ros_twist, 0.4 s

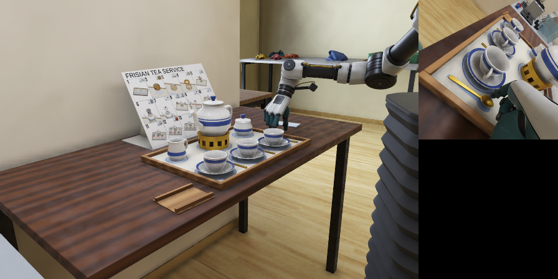R 423 -481 27, 2 -7 -100, 47 88 -5, 72, tips 15 -12 123, 15 106 124, 6 44 74, -10 40 66, -21 39 60. Base. Camera 410 817 396, 20 -93 -30, -98 -21 -2

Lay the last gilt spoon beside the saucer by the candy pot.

twist: {linear: {x: -0.008, y: -0.012, z: 0.000}, angular: {x: 0.00, y: 0.00, z: 0.00}}
gripper: {position: 0.072}
thumb: {thumb_x: 0.000, thumb_y: 0.000, thumb_z: 0.000}
index: {index_x: 0.000, index_y: 0.000, index_z: 0.000}
middle: {middle_x: 0.000, middle_y: 0.000, middle_z: 0.000}
ring: {ring_x: 0.000, ring_y: 0.000, ring_z: 0.000}
little: {little_x: 0.000, little_y: 0.000, little_z: 0.000}
cmd_vel: {linear: {x: 0.000, y: 0.000}, angular: {z: 0.000}}
